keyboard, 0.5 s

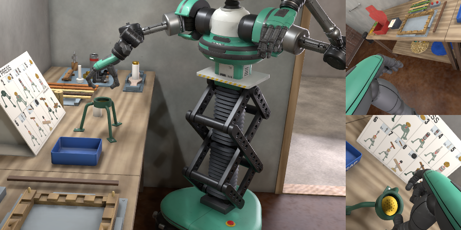R -239 496 1567, 0 100 -1, -99 0 -10, 34, tips 15 13 110, 16 81 111, 6 43 74, -10 40 66, -22 39 60. L 321 274 1343, 0 100 0, 65 0 76, 96, tips 15 12 123, 21 -106 124, 4 -106 125, -13 -107 122, -28 -104 102. Base. Camera 1472, 2 35 94, 100 -5 0

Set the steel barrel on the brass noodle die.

R> z62 thumb 1 -24 13 index 8 22 13 middle 0 61 51
